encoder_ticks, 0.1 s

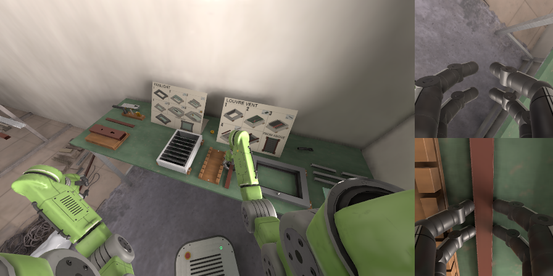R joints 5 -9 47 69 129 135 -117, 487 -230 15, 0 0 -100, -47 -88 0, 21, tips 19 -18 147, 18 18 147, -18 18 147, -18 -19 147. L joints 41 -16 57 81 138 123 -75, 437 502 129, 30 25 -92, 94 11 34, 13, tips 18 14 147, 18 -14 147, -18 -14 146, -18 15 146. Torso joints 755. Base. Camera 107 -12 749, 64 -12 -76, -18 -98 0
2100,1945,2581,2830,3519,3587,715,21,19,-18,147,18,18,147,-18,18,147,-18,-19,147,2510,1869,2701,2968,3614,3451,1199,13,18,14,147,18,-14,147,-18,-14,146,-18,15,146,755,0,0,2048

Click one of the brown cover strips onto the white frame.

2101,1949,2575,2826,3524,3583,718,5,19,-11,144,18,8,143,-18,9,143,-18,-11,144,2508,1871,2701,2966,3612,3451,1199,12,18,14,146,18,-14,147,-18,-14,146,-18,15,146,754,0,0,2048
